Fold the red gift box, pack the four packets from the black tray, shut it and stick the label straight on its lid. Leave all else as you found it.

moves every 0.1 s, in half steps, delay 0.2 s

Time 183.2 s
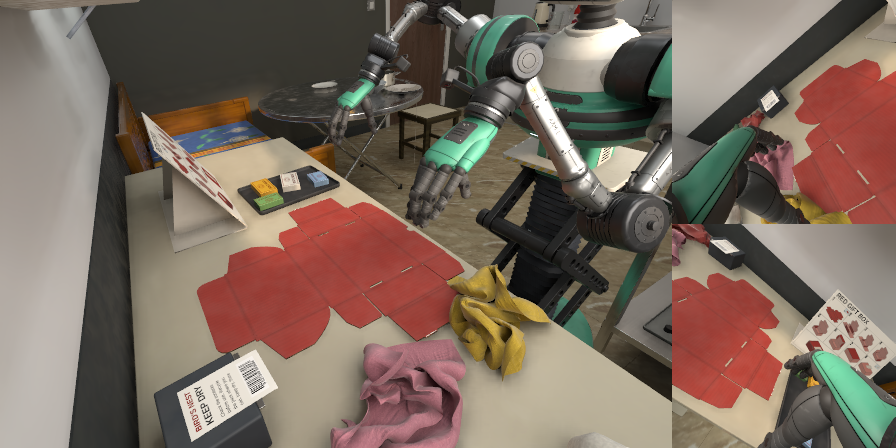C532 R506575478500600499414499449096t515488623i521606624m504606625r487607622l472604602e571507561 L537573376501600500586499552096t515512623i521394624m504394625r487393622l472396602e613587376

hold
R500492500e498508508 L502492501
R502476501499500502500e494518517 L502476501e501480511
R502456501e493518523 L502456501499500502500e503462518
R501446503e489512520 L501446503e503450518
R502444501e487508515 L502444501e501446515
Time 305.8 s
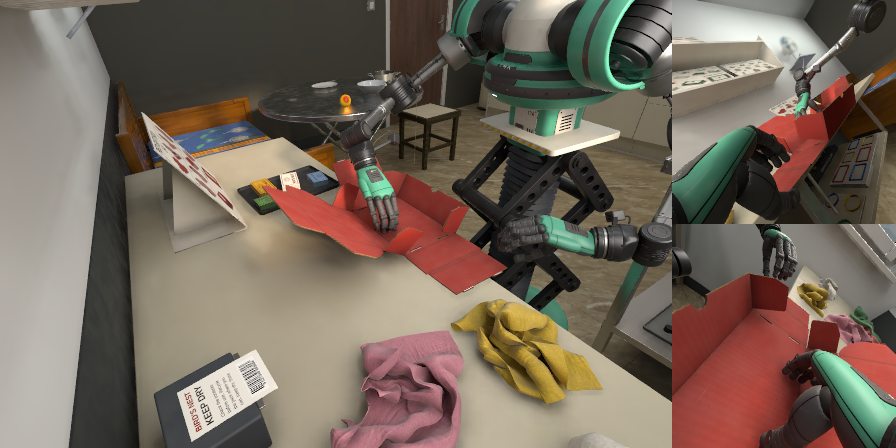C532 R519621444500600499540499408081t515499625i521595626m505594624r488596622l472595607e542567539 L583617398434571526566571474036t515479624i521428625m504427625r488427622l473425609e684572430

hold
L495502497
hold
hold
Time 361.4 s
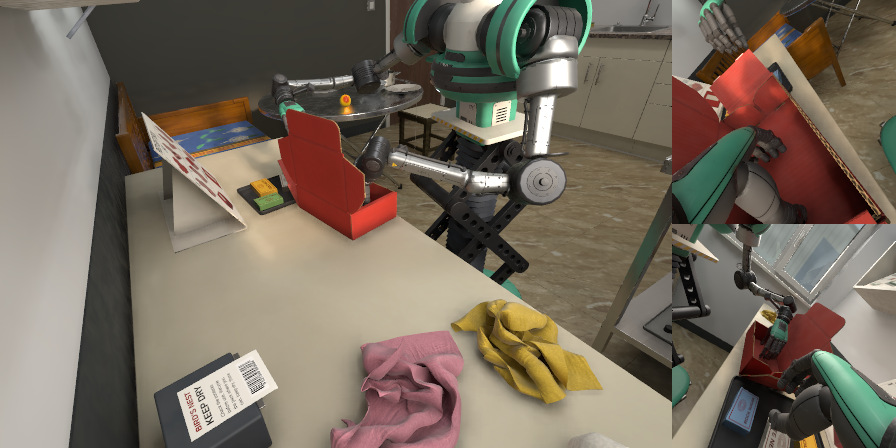C532 R464591523516591463533459415029t515524625i521568625m504570625r488570622l473572609e521561593 L502621454499600500561500421073t515498625i521410625m504410625r487409621l473409608e595587415

R483526512485484493500t500501500i500501500m500499500l500498500
R482528514486484491500t500500501l500499500
R482528514486484491500
R487520509492488494500
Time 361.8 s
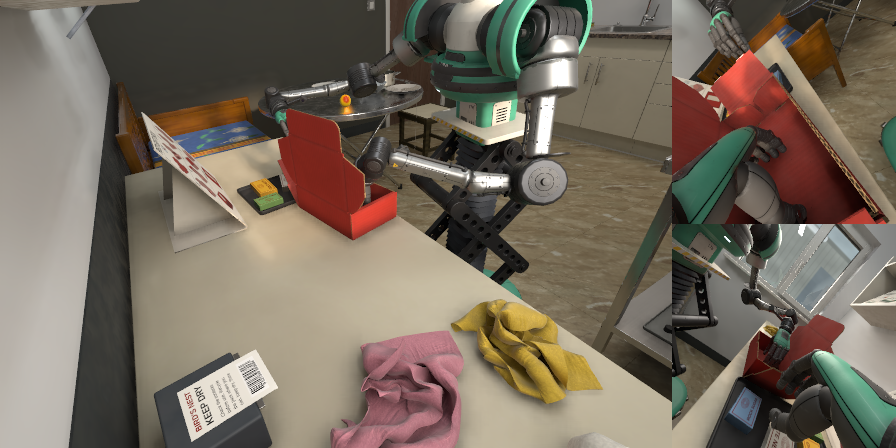C532 R462596525525585455540448425027t515526624i521567625m504568625r488568622l473570609e516562585 L502621453499600500561501421073t515497624i521410625m504409626r487409621l473409608e595587415

R494510504
Lm499493500
R498502499
R496502498500500500500 L500518500
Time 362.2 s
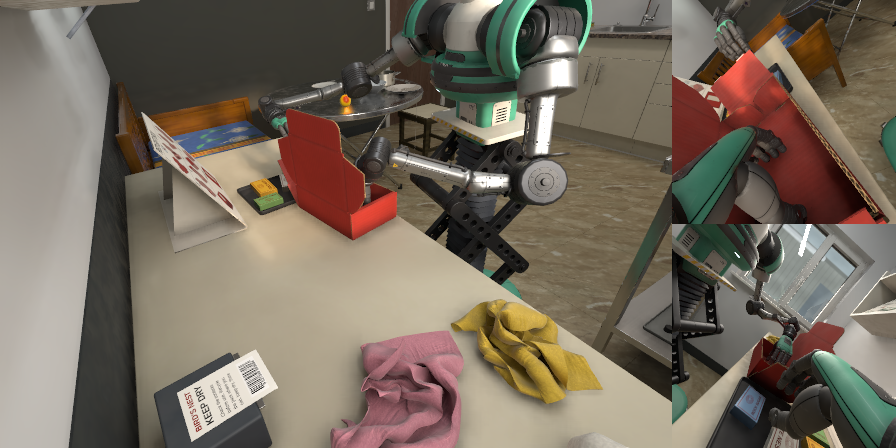C532 R461599527531582452543443430026t515527625i521567625m504567625r488568622l473570609e511560577 L502621453499600500561501421073t515497624i521410625m504409626r487409621l473409608e595587415

Lt501496501m499494501
R494502499t500497500i500503500m500503500r500503500l500503500
R484506497500502500500t500491500i500508500m500508500r500508500l500509500 Lm499495501
R472510494500504500500i500508500m500508500 L502520501
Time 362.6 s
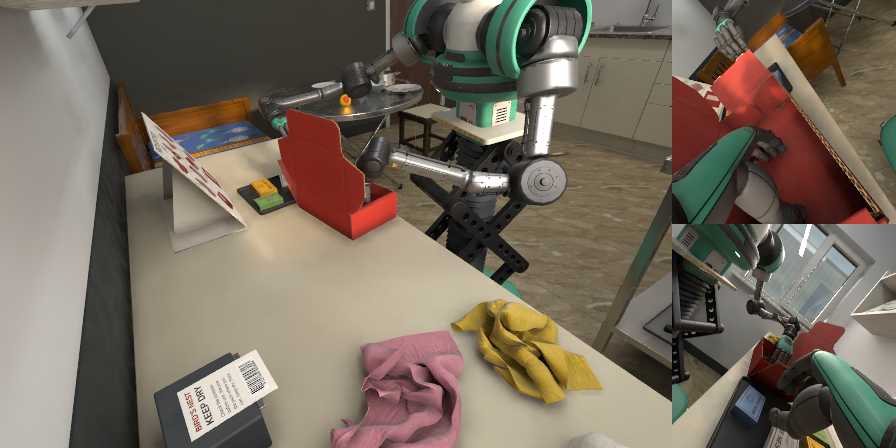C532 R461599527531582452543443430026t515526625i521568625m504568625r488568622l473570609e511560576 L502621453499600500561500421073t515497624i521410625m504408625r487409621l473409608e595587415

R466512493500506500500r500505500
R465514495500506500500
R475512488502504501500 Lt501496500m500496501
R491512467502504501500 L500520500
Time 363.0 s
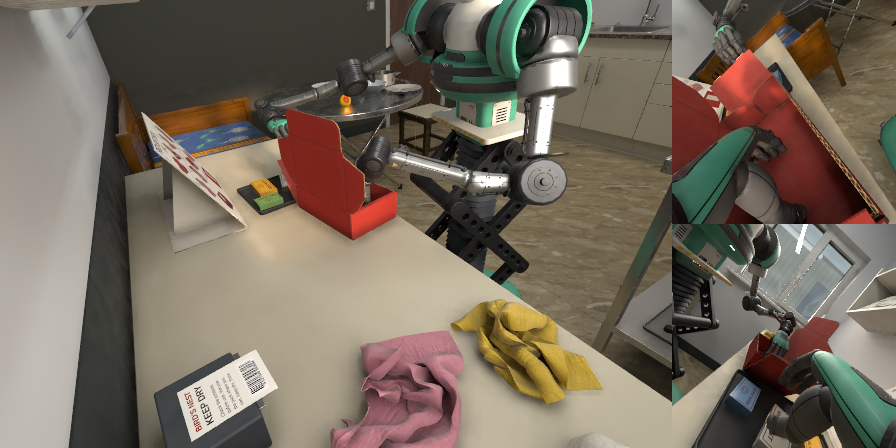C532 R456601526530582450541442429043t515518625i521576625m504576625r488576622l473579609e507556570 L502621454499600500561500421073t515497625i521410625m504408625r487409621l473409608e595587415

R510514450502504501500
R530508441
R542494442t500497500i500503500m500503500r500503500l500503500
R545478441t500491500i500508500m500508500r500508500l500508500e537538544 Lm499496501
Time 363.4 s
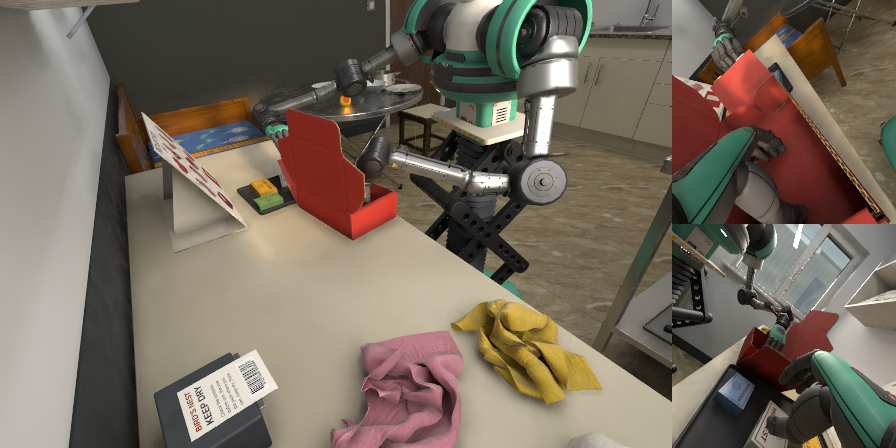C532 R455603518528582451539443428043t515518625i521576625m504576625r488577622l473579609e506556565 L502621453499600500561501421073t515497624i521410625m504408625r487409621l473409608e595587415

R544468443498494499500t500491500i500509500m500509500r500509500l500509500 Lm499496501
R541474440498482499500i500506500m500507500r500506500l500505500 Lt500495500
R539482434498476499500m500504500
R540486433499478497500
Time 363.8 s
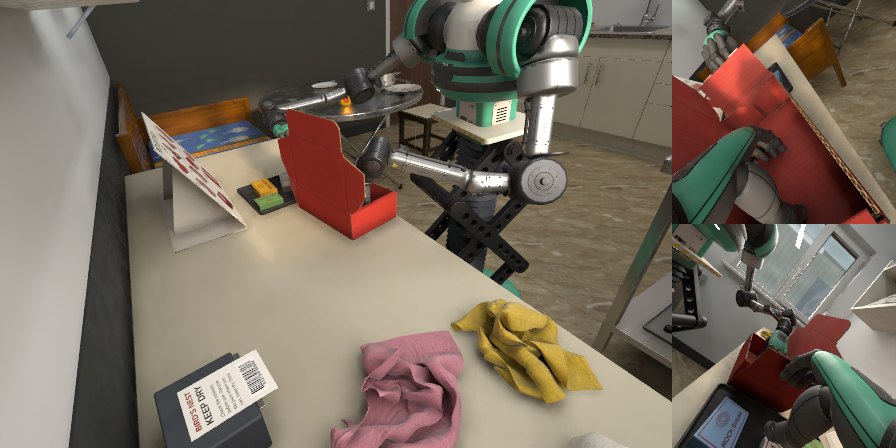C532 R465599507530582452542443429060t515510625i521584626m504584625r488585622l473588609e513564573 L502621454499600500561501421073t515498624i521410625m504409625r487409621l473409608e595587415

R540492437501486498500m500502500 Lt500495501
R538504447500494500500 Lm499497501
R533516458
R528528463
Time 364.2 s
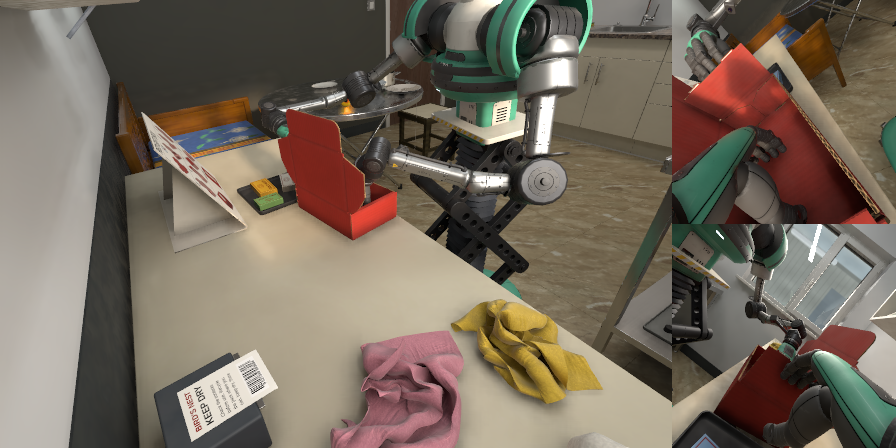C532 R474597493536582456550443435062t515508625i521585626m504586625r488586622l473588609e513566567 L502621454499600500561501421073t515498624i521410625m504409625r487409621l473409608e595587415

R525538465502500501500t500503500i500499500m500497500r500497500l500497500 Lt500494500
R521544470508500506500i500498500m500499500 Lm500496501
R516542479512502512500t501511499i500493500m500497500r500496500l500497500e507508508
R510530489509504519500t501521497i500487499m500495500e510506527 Lt500494501
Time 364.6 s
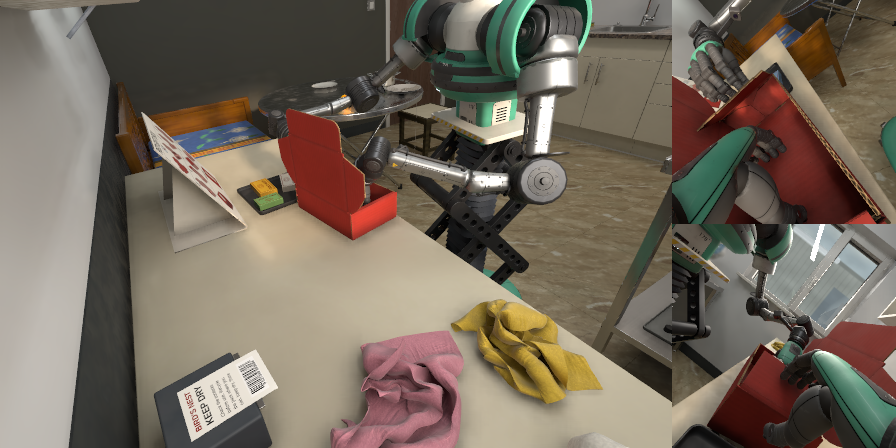C532 R480602486536583457551444435060t515509625i521584626m504584625r488585622l473586610e515570565 L502621454499600500561501421074t515498624i521410625m504409625r487409621l473409608e595587415

R505520498504508524500t501521496i500487498m500493499r500495500l500495500 Lt500494501
R504514500501510527500t501514498i500490499r500493500l499493500
R505512498501510527500t501504500i500497500m500499500
R506512496501508527500t501496501i500502500m500502501 Lt500493501
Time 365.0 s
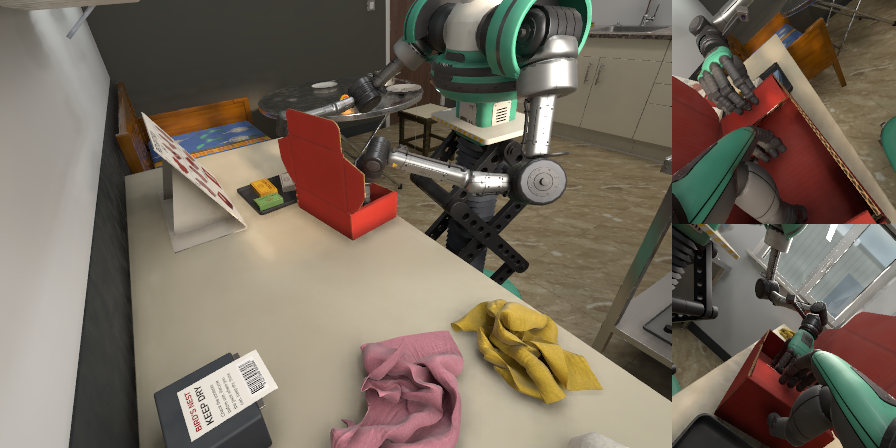C532 R481608485524589461555454430042t515520624i521575625m504579625r488581622l473583610e517571569 L502621454499600500561500421074t515498624i521410625m504409625r487409621l473409608e595587415

R506516496499506526500
R504518497499506526500t501504500i500497500m500496500r500497500l500498500 Lt500493500
R501516503499508526500r500494500l500494500 Lt500493500m500497501
R500516504499508526500t500506499
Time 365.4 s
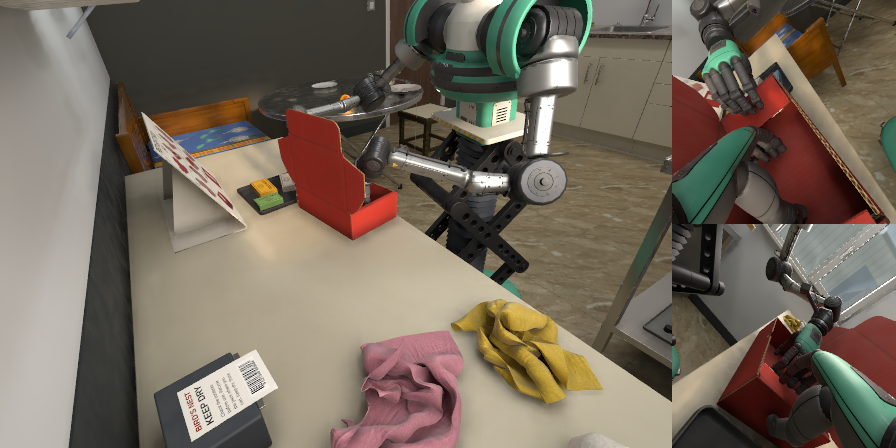C532 R482610484501592460559467426044t515518624i521576625m504579625r488575622l472577610e522573576 L502621453499600500561500421073t515497625i521410625m504408625r487409621l473409608e595587415

R498516504498506528500 Lm500498501
R498516504498506528500
R499514502498504523500t501503500i500496500m500498500r500498500l500498500
R497512501499502513500t501503500
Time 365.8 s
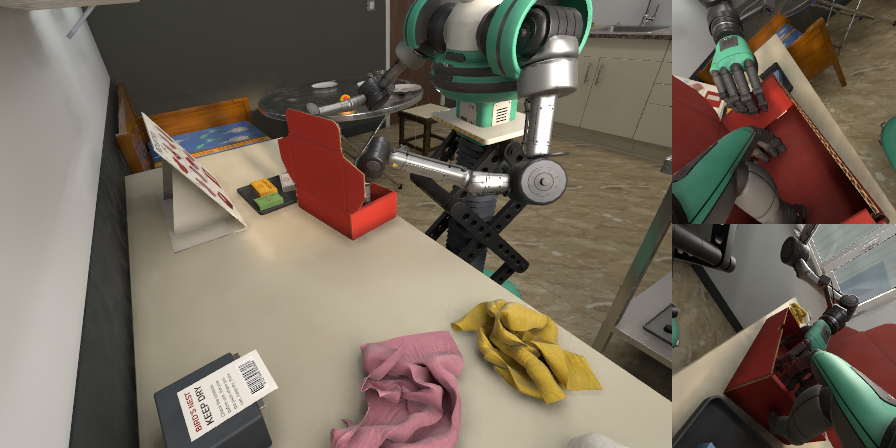C532 R482612485481590460561478424036t515523623i521573625m504574625r488569622l472572610e526574583 L502621453499600500561500421073t515497624i521410625m504408625r487409621l473409608e595587415

Rt501503500i500496500m500498500r500498500
Rt501506499i500496499m500497500r500498500l500498500 Lm500499501
R496504500t501507499i500495499
Rt501506499
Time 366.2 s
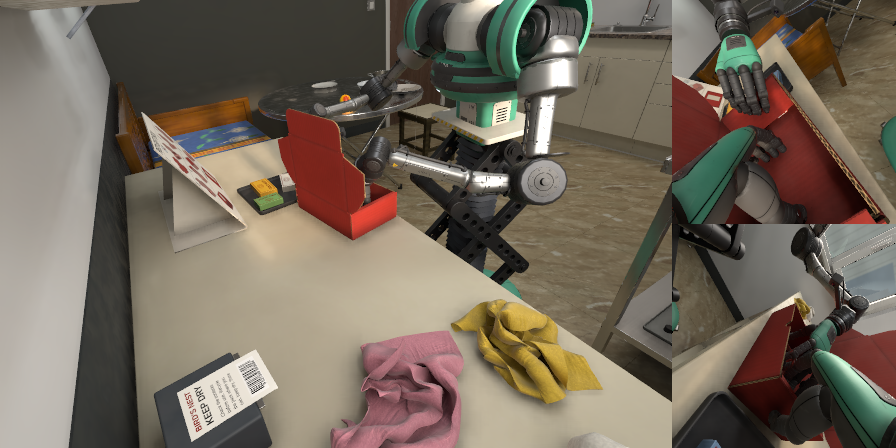C532 R482613485474587459561483423033t515524624i521571625m504572625r488568622l472570610e529574586 L502621453499600500561500421073t515497624i521410625m504408625r487409621l473409608e595587415

Rt501504500i500496500r500499500l500499500
Rt501502500i500497500
R496506500505500498500t501504500
R495510497516500494500t501502500
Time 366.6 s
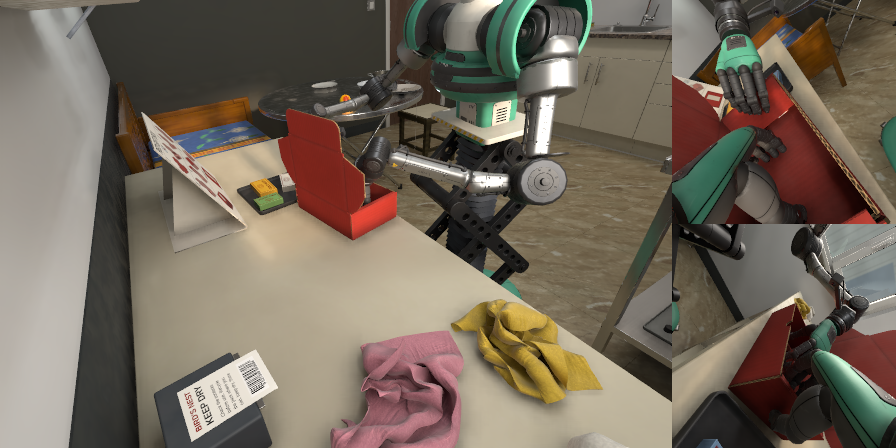C532 R481613486474587459561483423030t515524624i521570625m504570625r488566622l472568610e529574586 L502621454499600500561501421073t515497624i521410625m504409625r487409621l473409608e595587415

R494512495525500489500t501502500r500499500l500498500 Lm500499501
R494512495529498489500t501501500
R494512495529498489500t501500500i500499500
R494512495527498490500 Lm500500501
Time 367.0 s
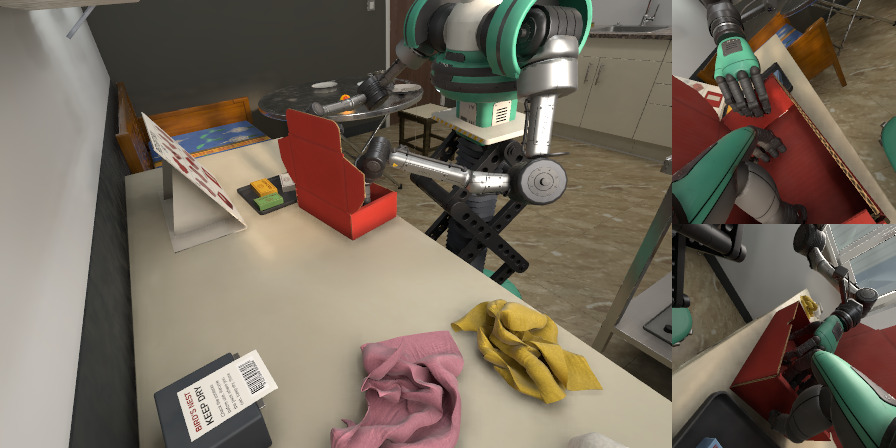C532 R481614485478593469561489422030t515524624i520569625m504570625r488565622l472567610e526573583 L502621454499600500561501421073t515497624i521410625m504409625r487409621l473409608e595587415

R494512495527498490500 Lt500492501
R495512496527498490500t500499500
R495508496521500492500t499499500
hold
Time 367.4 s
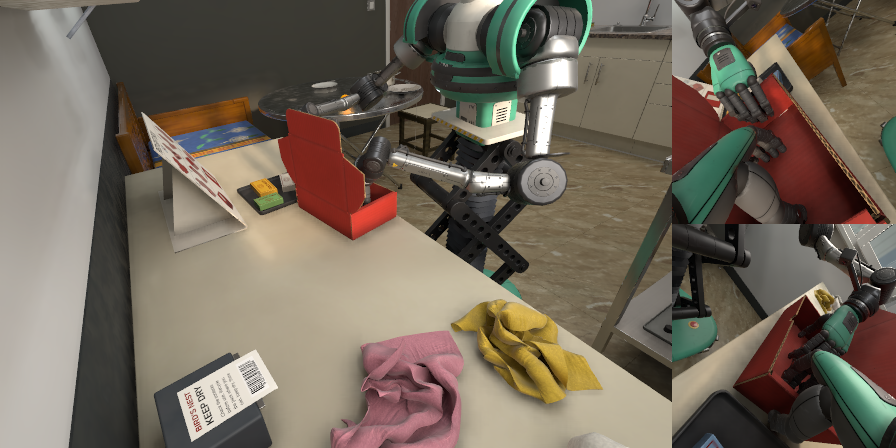C532 R481617485485598488562500422031t516524624i520569625m504570625r488565622l472566610e519571575 L502621454499600500561501421073t515497624i521410625m504409625r487409621l473409608e595587415

R496502500504500497500 Lt499492500m499500501
hold
Rt501508499i500495499m500498500r500499500
Rt502519496i500490498m500496499r500497499
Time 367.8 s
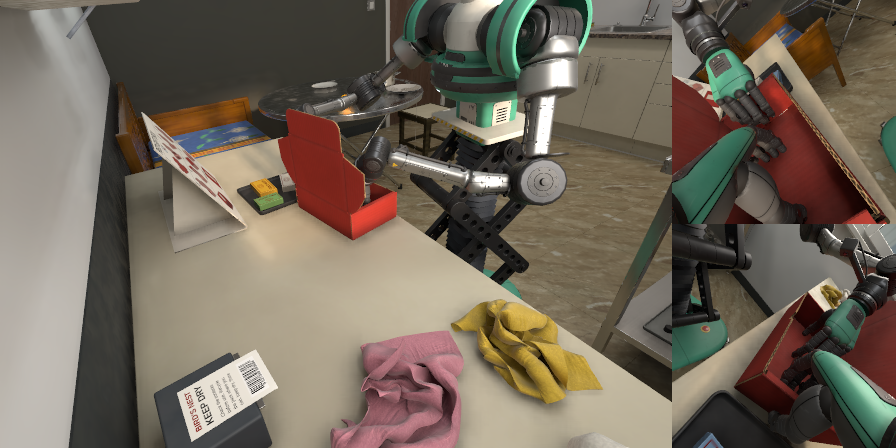C532 R481617485488599494562503422032t515523624i520569625m504570625r488565622l472566610e517570571 L502621454499600500561500421073t515497625i521410625m504409625r487409621l473409608e595587415

Rt502523493i500487497m500494499 Lm500501501
R499502497500500500500t502521493r500496499
Rt502523492i500486496m500494499l500498500
R498500499t502524492i500485496l500497500
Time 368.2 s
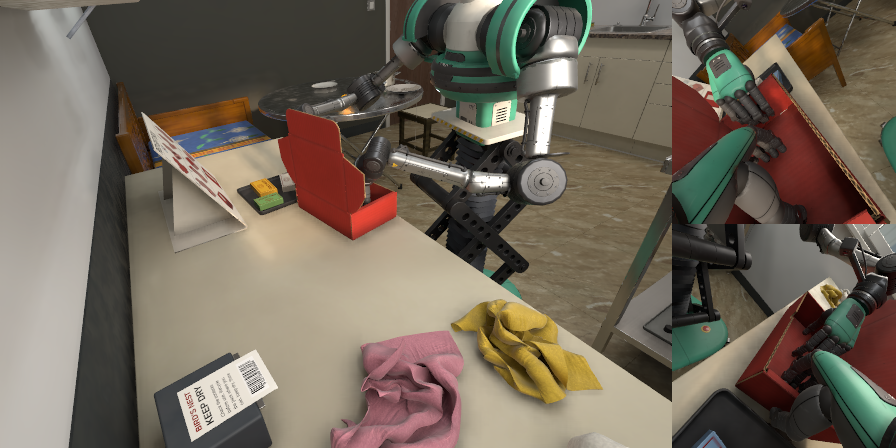C532 R481617485488599495562503422023t515528623i521566625m504566624r488564621l472566610e517570571 L502621454499600500561501421073t515498624i521410625m504409625r487409621l473409608e595587415

Rt502526491i499485496r500496499
Rt502528490i499484495m500494498l500498500 Lt500491500
Rt503529489i499482494m500493498r501496499l500498500
Rt503530488
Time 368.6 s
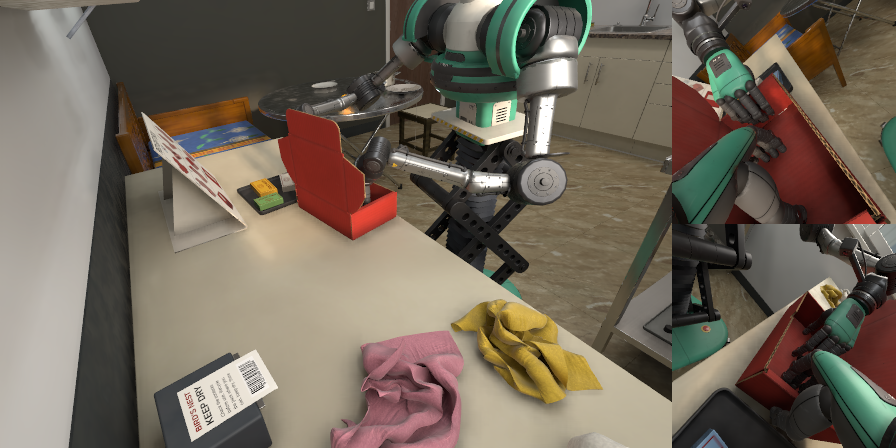C532 R481617485488599495562503422021t516529624i521564625m504564624r487563621l472563610e517570571 L502621454499600500561501421073t515498624i521410625m504409625r487409621l473409608e595587415

Lt500490501
R499502497498500499500
R500502496492500494500i500486495r500497499 Lm500500501
R500502496483498490500
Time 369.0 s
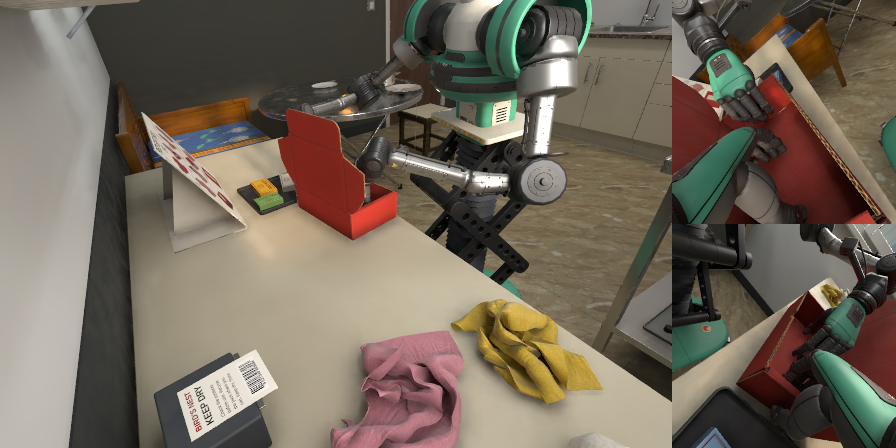C532 R480617486488599495562503422015t515531623i520561624m504561624r488560621l472561610e517570571 L502621454499600500561501421073t515498624i521410625m504409625r487409621l473409608e595587415

R499502497480498486500
R499500497481500484500r500498499
R499500497480500482500r500497499
R499500497479498484500t503523491
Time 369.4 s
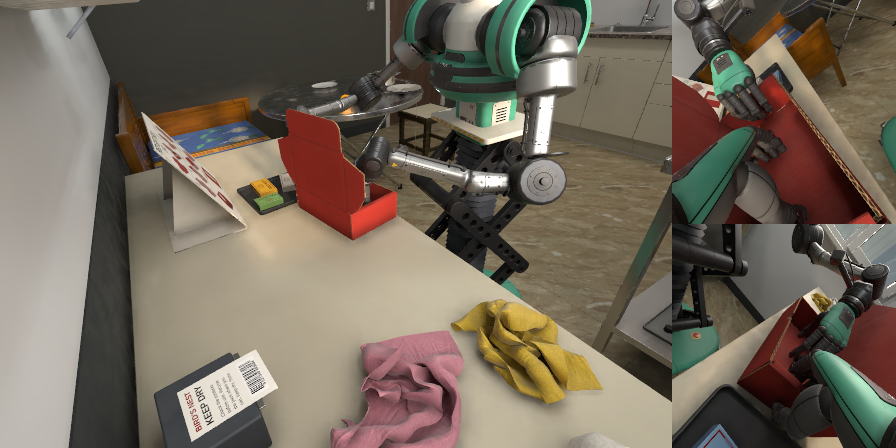C532 R480618486495599484562491422010t515534622i521558624m504560623r488559621l472561610e518571572 L502621454499600500561500421073t515498624i521410625m504410625r487409621l473409608e595587415

R498500499479498484500m500498499 Lm500499501
R499500497483500485500r500497499
R501500494489500490500t503523491i499488496m500495499r500496499l500496499
Rl501496499 Lt500490500
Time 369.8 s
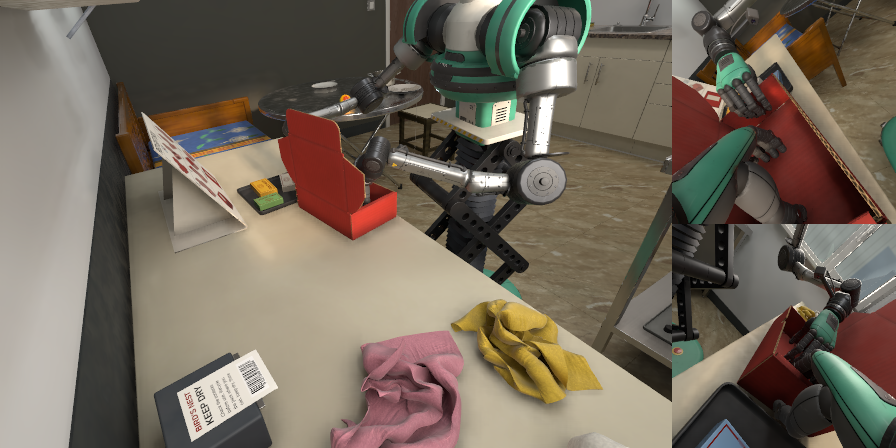C532 R479617487504596472561475425005t515537622i521556623m504558623r488558620l472562610e520573572 L502621454499600500561500421073t515498624i521410625m504410625r487409621l473409608e595587415

hold
Rt503524490
Rr501496499
hold
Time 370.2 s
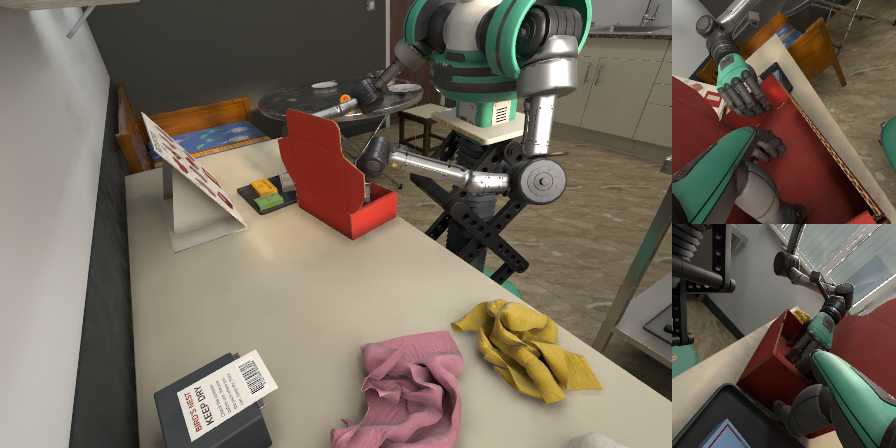C532 R479617487508595468560470426005t515536622i520555624m504557623r488558621l472561609e520573571 L502621454499600500561500421073t515497624i521410625m504409625r487409621l473409608e595587415

R498500499500500500500
Rr500495498
hold
Rm501496498
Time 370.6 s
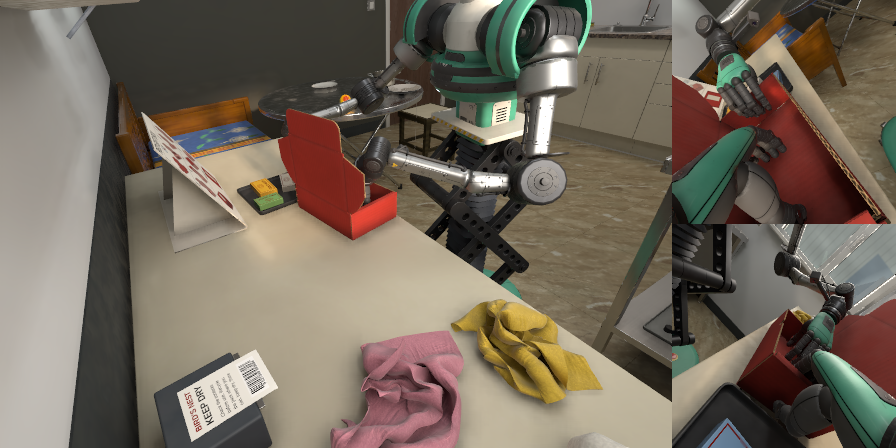C532 R479617487508595469560471426004t515537622i520555624m504557623r488558621l472561609e520573571 L502621454499600500561500421073t515497624i521410625m504409625r487409621l473409608e595587415

R498500499500500500500
Rt503523491
hold
hold
